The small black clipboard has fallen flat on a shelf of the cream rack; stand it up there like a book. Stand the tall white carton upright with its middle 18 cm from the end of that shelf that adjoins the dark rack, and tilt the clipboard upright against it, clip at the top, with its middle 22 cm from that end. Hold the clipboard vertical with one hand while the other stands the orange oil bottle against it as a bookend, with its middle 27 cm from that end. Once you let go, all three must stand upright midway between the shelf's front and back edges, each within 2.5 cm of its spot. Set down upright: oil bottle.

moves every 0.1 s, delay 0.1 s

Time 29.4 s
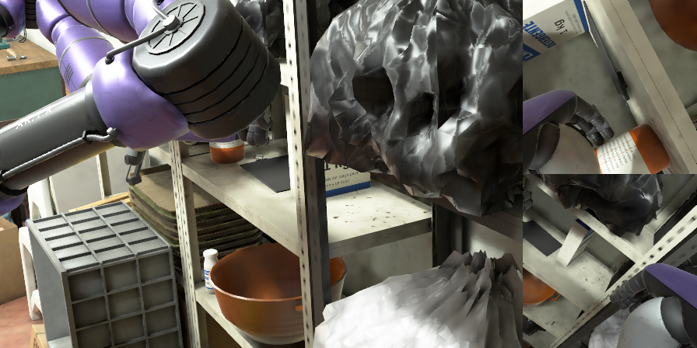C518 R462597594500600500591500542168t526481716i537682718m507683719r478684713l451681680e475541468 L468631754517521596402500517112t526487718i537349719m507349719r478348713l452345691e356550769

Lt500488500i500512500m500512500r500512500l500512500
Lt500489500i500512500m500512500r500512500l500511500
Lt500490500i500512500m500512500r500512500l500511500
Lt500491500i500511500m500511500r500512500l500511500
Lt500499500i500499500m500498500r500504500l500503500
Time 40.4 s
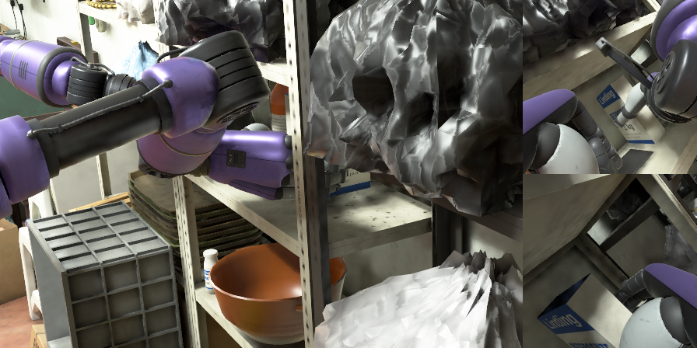C518 R521628682579518559560499420090t526524717i537640719m507640719r478641713l452644691e473566571 L468633707561579491422561512000t537423641i530417718m510424630r482430616l461432604e300580794

Rt500503500i500497500m500497500r500497500l500497500
Rt500505500i500495500m500495500r500495500l500496500
Rr500495500l500496500
Rt500504500i500495500m500495500r500495500l500496500
Rt500504500i500496500m500495500r500495500l500496500
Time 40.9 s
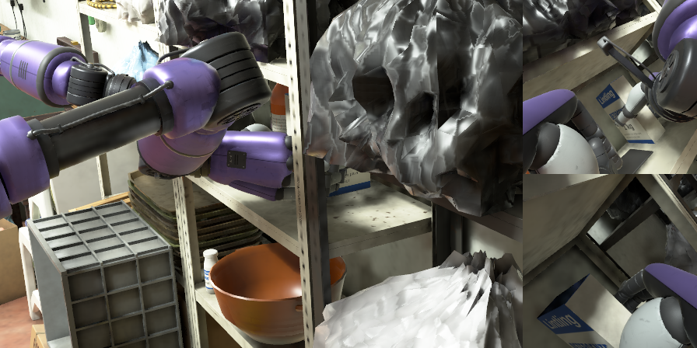C518 R521628682578517560561500420080t527529718i537635719m507635719r478635713l452639691e474566570 L468633707561579491422561512000t537423641i530417718m510424630r482430616l461432604e301580794

Ri500496500m500495500r500495500l500496500
Rt500504500i500496500m500496500r500495500l500496500
Rt500504500i500496500m500496500r500495500l500496500
Rt500504500i500496500m500496500r500495500l500496500
Rt499504500i500496500m500496500r500495500l500495500
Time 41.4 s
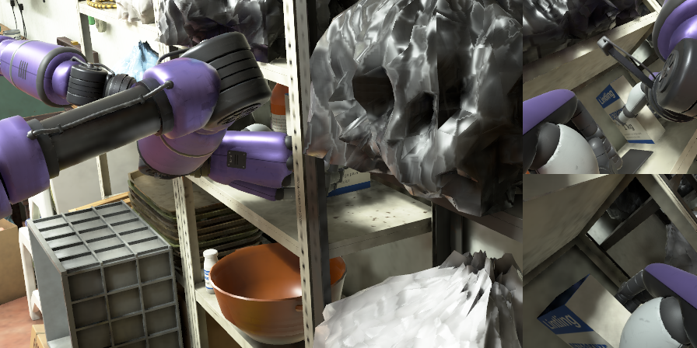C518 R521628682578517560561500420066t527535718i536628719m507627719r478627713l452632691e474566570 L469633707561579491422561512000t537423641i530417718m510424630r482430616l461432604e301580794

Rt499504500i500496500m500496500r500495500l500495500
Rt500504500i500496500m500496500r500495500l500495500
Rt500504500i500496500m500496500r500495500l500495500
Ri500499500m499500500r500499500
Rt501516497i500493499m500497499r500498499
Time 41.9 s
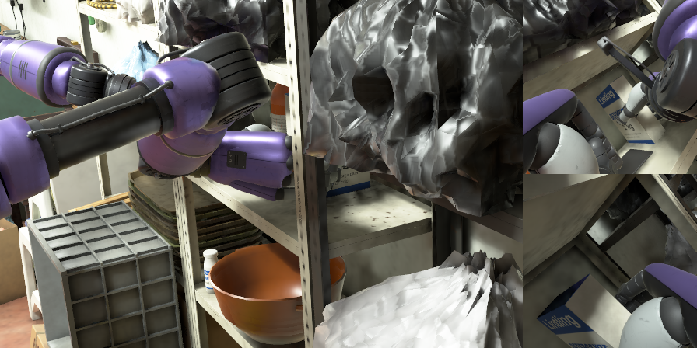C518 R521628682579517559560500420059t526538718i536624719m507623719r478620713l452624691e474566570 L469633707561579491422561512000t537423641i530418718m510424630r482430616l461432604e301580794

Rt502528493i500487497m500494498
R498498499t503531492i500484496m500492497r500496499 L500499500
R499493492t502532492i499482496m500490497l500499500e499495500 L507501504
R499488484500501500500l500497500e498481495 L517503509
R500488472r500495499e503483486 L525505513
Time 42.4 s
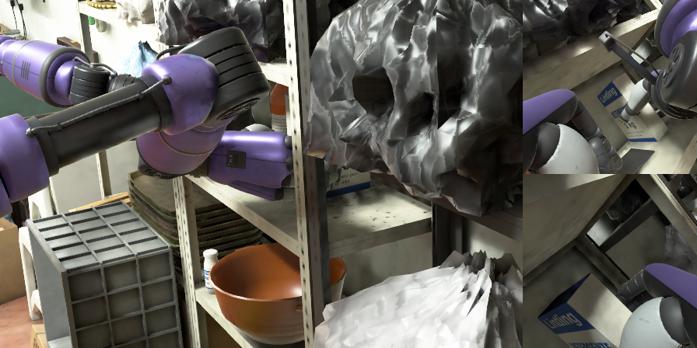C518 R521627679579517559560499420056t525542717i536624719m506623719r478621713l452623691e473562570 L472634709560579491422561512000t537423641i530418718m510424630r482430616l461432604e303580793

R499491463500502500500i500482496e509492478 L528505515
R496495463e510499479 L530504516
R493498472501502500500e507503487 L530504517
R493501485 L524503515
R496504494 L517503512
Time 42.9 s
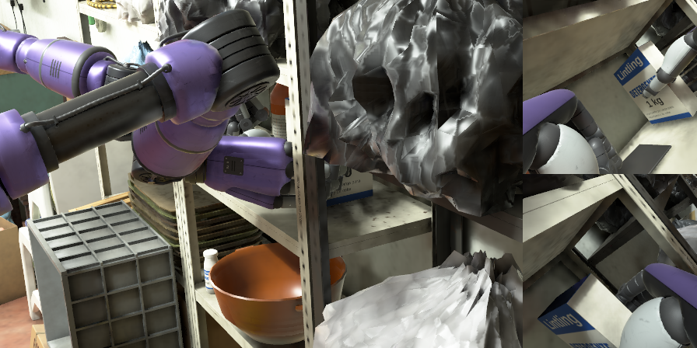C518 R520627664579518559560500420056t525542717i536624719m506623719r478621713l452621691e477557559 L488638718559580490421560513000t537423641i530418718m510424630r482430616l461432604e313579792

R498503498 L509501506
hold
hold
hold
L507507500
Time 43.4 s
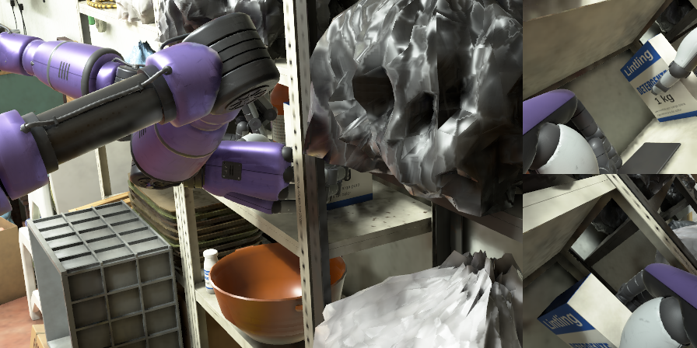C518 R520628663580517558559500419056t525541717i536624719m506623719r478621713l452621691e477559560 L491638720561579490422561512000t537423641i530418718m510424630r482430616l461432604e314581792

L514514500
L514518500
L510515500
L503513500
L501513498
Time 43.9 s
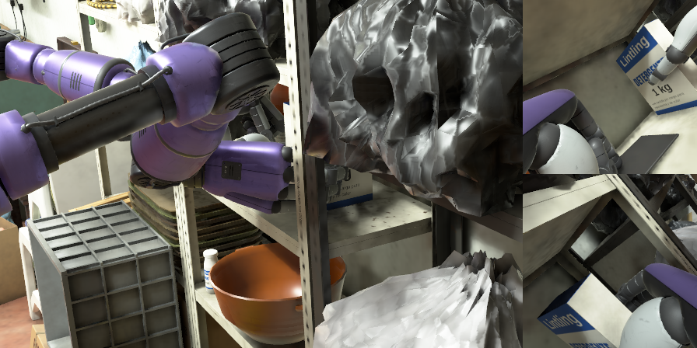C518 R520628663580517558559500419056t525541717i536624719m507623719r478621713l452621691e477559560 L497647721560579490422561512000t537423641i530418718m510424630r482430616l461432604e320587791

L502509491e518513495
L505507483
L509507473i500499500
L511507468i500499500
L512506466e538508487
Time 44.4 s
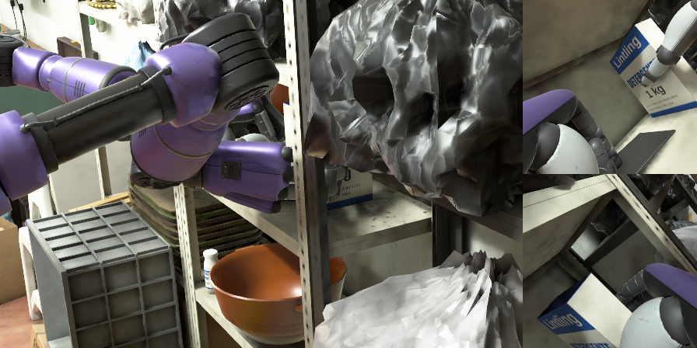C518 R520628663580517558558500419056t525541717i536624719m507623719r478621713l452621691e477559561 L501648712561579491422562512000t537423641i530417718m510424630r482430616l461432604e327590789

L511507467i500498501e536507487
L509507471e533507487
L507507476
L506506482
L504506485i500502499
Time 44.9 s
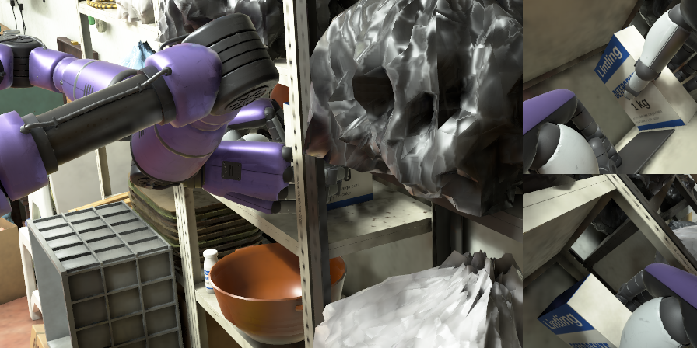C518 R520628663580517558558500419056t525541717i536624719m507623719r478621713l452621691e477559560 L506648700561579491422562512000t537423641i530414719m510424630r482430616l461432604e339590785

Rt504530493m501489497 L502506490
hold
hold
Li500499500
L499505496
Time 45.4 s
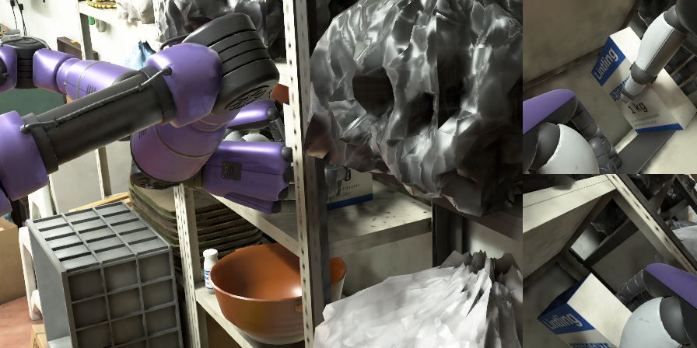C518 R520628663580517558559500419056t526541717i536624719m507623719r478621713l452621691e477559560 L507648698561579491422562512000t537423641i530416718m510424630r482430616l461432604e340590785

L498497497i500498501
L497487499
L492482505i499498500
L486483512500499500500e491488504
L476490521500497500500i500499500e482493507
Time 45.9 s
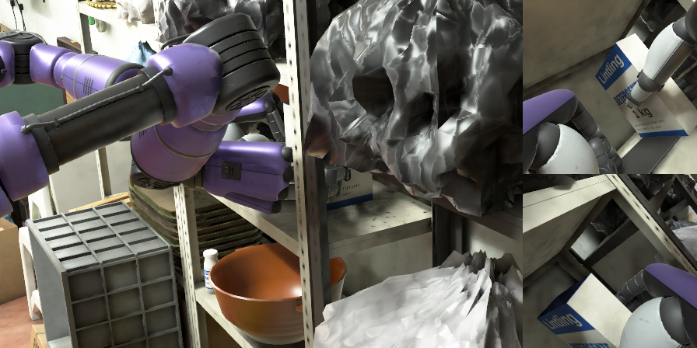C518 R520628663580517558559500419056t526541717i536624719m507623719r478621713l452621691e477559560 L504642700561579491422562511000t536423641i531419717m510424630r482430616l461432604e336586786

L468496528500496500500e472501510
L465498531500495500500e468504511
L465501530500496501500e469502509
L472508522500497502500e478502506
L482510515500498501500e490505502
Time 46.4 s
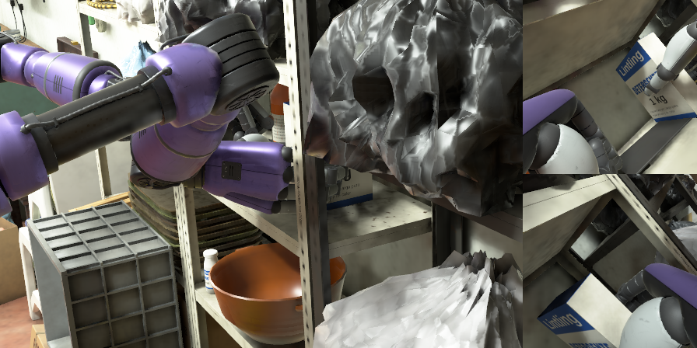C518 R520628663580517557558500419056t526541717i536624719m507623719r478620713l452621691e477559560 L487642715563578496422563505000t536424641i531419717m510424630r482430616l461432604e315588792

L491519507e501510500
L497522501
L501517495
L502507491
L503500489
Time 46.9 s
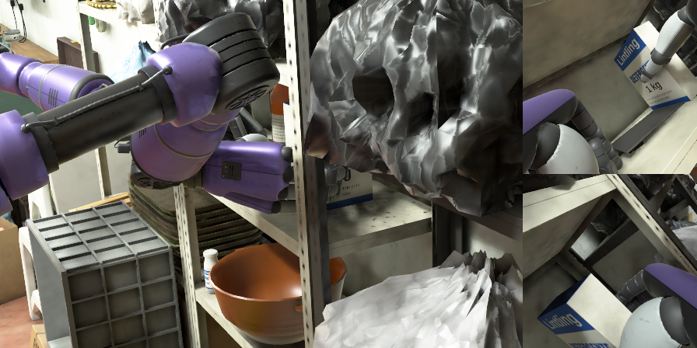C518 R520628663580517558558500419056t526541717i536623719m507623719r478620713l452621691e477559561 L486650716562578496422562504000t536424641i531419717m510424630r482430616l461432604e315593792

L503499489
L502496493500500499500i499496501
L499490496499500498500
L498484497498501496500i499495502
L499480497497502494500i499494502e500506500
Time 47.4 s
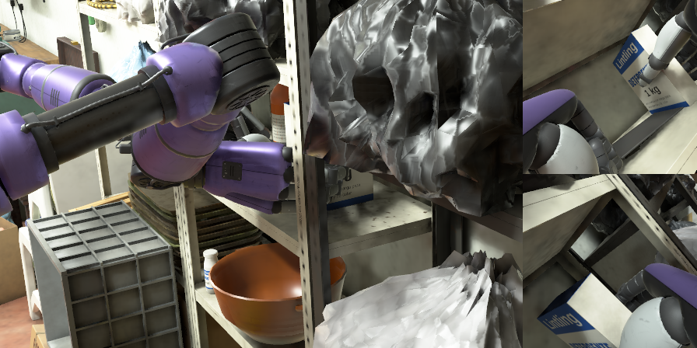C518 R520628663580517558558499419056t526541717i536624719m507623719r478621713l452621691e477558560 L487647713564577496423564504000t536424641i531420717m510424630r482430616l461432604e316593792

L499479495496502493500i499494502
L500477494495502493500i499493502
L500476492494501492500i499493502
L502474490492501492500i499493502
L502476488488498492500e510524496
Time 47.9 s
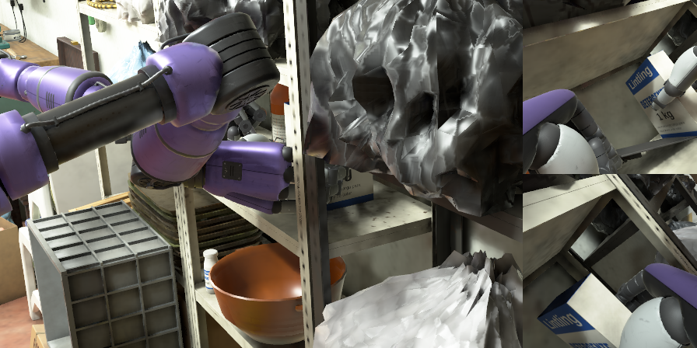C518 R520628663580517557558499419056t526541717i536624719m507623719r478621713l452621691e477559560 L488634710573567487432573499000t536423641i530417718m510424630r482430616l461432604e313599792

L503477487484496492500e514528494
L504478485482495492500
L505479485482495493500
L505481484483496494500
L505484485484497494500
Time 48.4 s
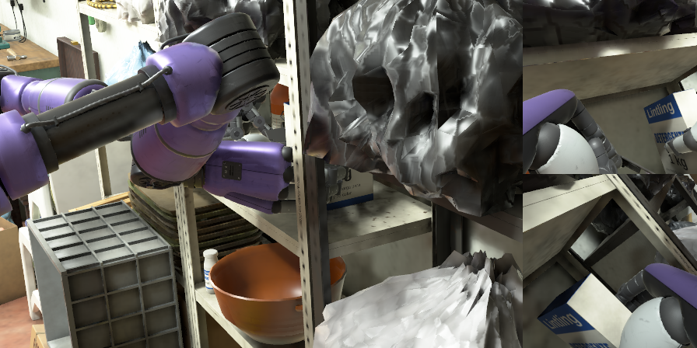C518 R520628663580517557558499419056t526541717i536624719m507623719r478621713l452621691e477559561 L491622702581552475442576470000t537423641i530416718m510424630r482430616l461432604e318611790

L503490490490498496500e516518493
L500496496
Li499495501
hold
Li499494502
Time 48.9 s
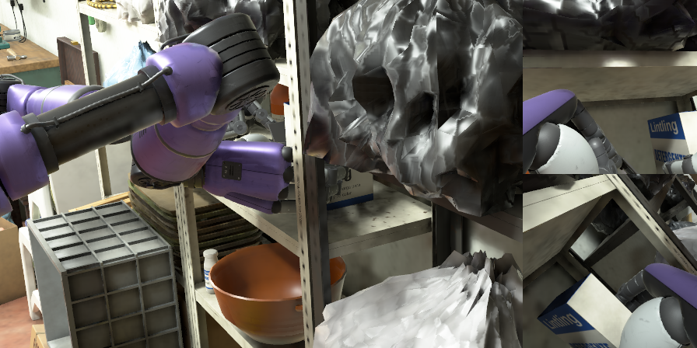C518 R520628663580517557558499419056t526541717i536624719m507623719r478621713l452621691e477559561 L493619699583547472445575463000t537423641i530417718m510424630r482430616l461432604e321615788

Li498492502
L499498499i499494501
L499498498
hold
Li498493502
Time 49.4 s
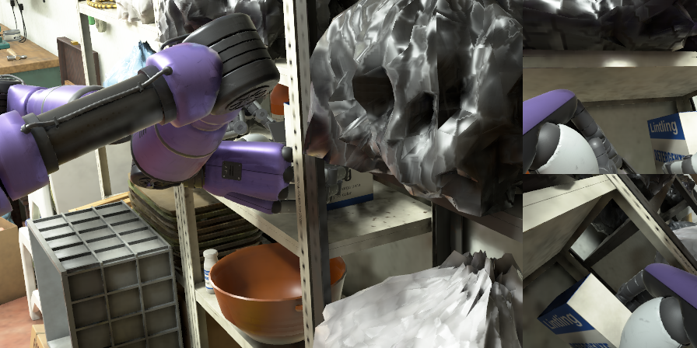C518 R520628663580517557558499419056t526541717i536624719m507623719r478621713l452621691e477559561 L493619699583547472445575463000t537423641i530417718m510424630r482430616l461432604e321615788

hold
hold
Li499495501
hold
R498500500t502515497i500491498m500494498r501497499 L499497498498500499500
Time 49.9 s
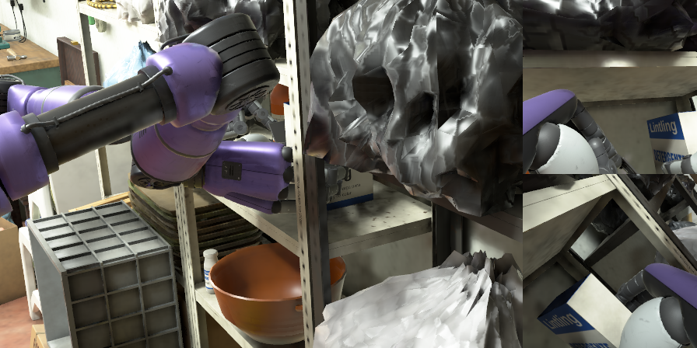C518 R520628663580517557558499419056t526541717i536624719m507623719r478621713l452621691e477559561 L493619699584547472445575463000t537423641i530416718m510424630r482430616l461432604e321615788

Rt500499500i500499500m500499500r500499500 L500495495496500499500i498493502
Rt500499500i500501500m500501500r500502500l500502500 L502493492493499499500i498491502
Rt500498500i500503500m500503500r500503500l500503500 L503491490492499499500
R494500497500498500500t500497500i500504500m500504500r500504500l500505500 L503492489491499499500i499494501
R485500492500495500500t500492500i500508500m500508500r500511500l500512500 L504492488491499499500i498492502
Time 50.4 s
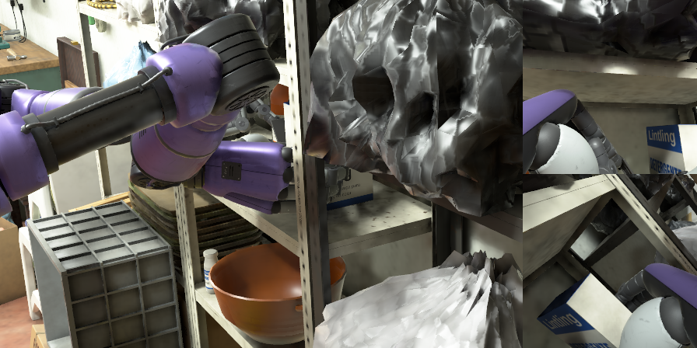C518 R519628663579517558559500419063t526538717i537628719m507627719r478624713l452625691e477559560 L495616695584542466446570453000t537423641i530415718m510424630r482430616l461432604e325619786

R477500487500493500500t500485500i500514500m500515500r500517500l501517500 L504492488491498499500e519512491
R473501485500492500500t500483500i500515500m500516500r500518500l501517500 L503493487491499499500e519511490
R474501487500493500500 L504493487490499499500e519514489
R478501490500494500500l499508500 L505494486489499499500e520516487
R486500493500496500500t501499500 L506494484488499499500i499495501e522517486
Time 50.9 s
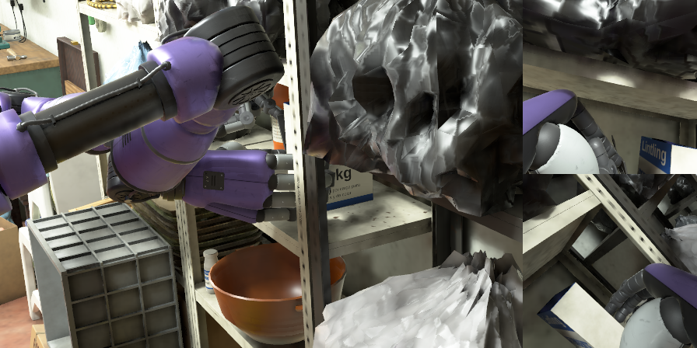C518 R506629657571517569570499428099t526519717i537645719m507645719r478645713l452647691e479555554 L498612688586534461448560439000t537423641i529412719m510424630r482430616l461432604e333625782

R494500496 L507495481487500500500
L508496480486500500500i499496501
L508495480486500500500i499495501
L507496481487501500500i499495501e520517482
L506496483488501500500i499496501e517513485
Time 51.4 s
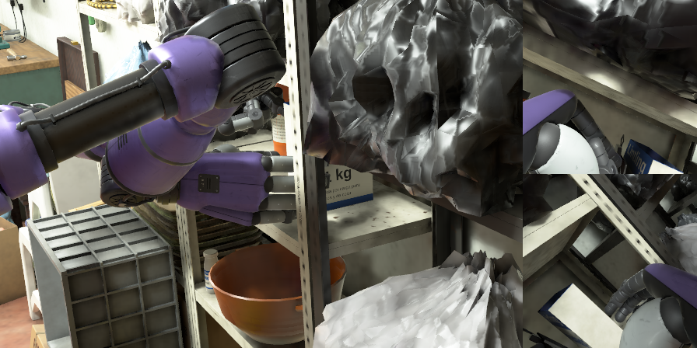C518 R505629656570517570571500429100t526519717i537645719m507645719r478645713l452650691e479555553 L502609678585522452447542426000t537423641i530415718m510424630r482430616l461432604e343634774

R498499499 L504498487491500501500i500498501
L502500490494500501500i500499500
L501498493496500500500i500501500
hold
Li500503499
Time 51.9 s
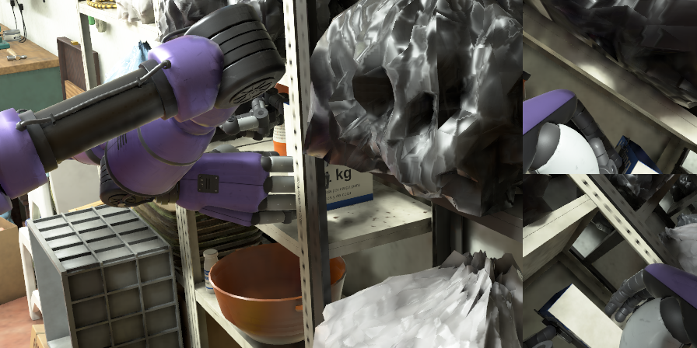C518 R505629656570517570571499429100t526519717i537645719m507645719r478645713l452650691e479555553 L504609673585517450447533422000t537423641i530415718m510424630r482430616l461432604e348637770

Li500501500
hold
R502499501t500506500i500495500m500495500r500495500l500496500
R508499504
R513499506t500505500i500495500m500495500r500495500l500497500
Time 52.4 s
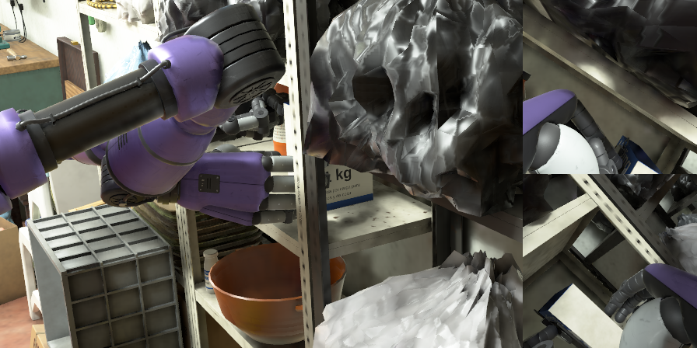C518 R506629657570517570571499429091t527523717i536641719m507641719r478641713l452646691e479555553 L504609673585518450447533422000t537423641i530418717m510424630r482430616l461432604e348637770

R516500506t500504500i500495500m500495500r500495500l500497500
R514499506t500504500i500495500m500495500r500495500l500496500
R512499505i500495500m500495500r500495500
R507499503t500503500i500495500m500495500r500495500l500497500
Rt500504500i500495500m500495500r500494500l500497500
